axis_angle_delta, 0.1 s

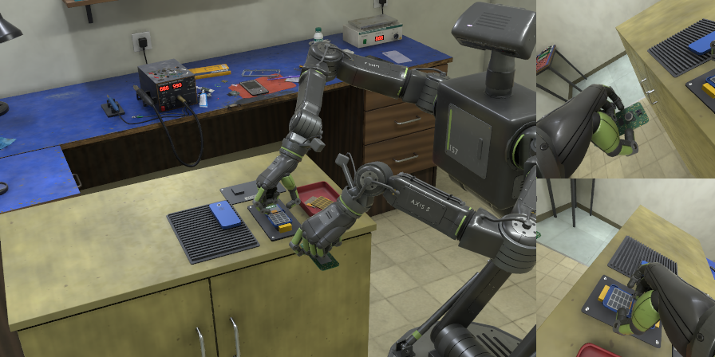R 571 -94 34, 0 23 -97, 100 0 0, 25, tips 17 19 107, 17 75 108, 6 43 74, -10 41 65, -22 40 58. L 578 124 57, -1 -23 -97, -100 3 0, 24, tips 17 -20 107, 17 -73 108, 6 -45 65, -10 -42 57, -22 -41 52. Base. Camera 1102 1204 918, -32 -81 -49, -92 39 -5

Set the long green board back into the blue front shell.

right position: 0.0 -1.1 1.1; rotation: -1.00 0.02 0.00 1.4; gripper: 2.5; thumb: 0.0 0.0 0.0; index: 0.0 0.0 0.0; middle: 0.0 0.0 0.0; ring: 0.0 -0.1 0.1; little: 0.0 0.0 0.0
left position: 0.0 -0.9 0.0; rotation: 0.98 -0.12 -0.17 0.1; gripper: 0.9; thumb: 0.0 -0.4 -0.1; index: 0.0 0.5 -0.1; middle: 0.0 0.0 0.0; ring: 0.0 0.0 0.0; little: 0.0 0.0 0.0
base: 0.0 0.0 0.0
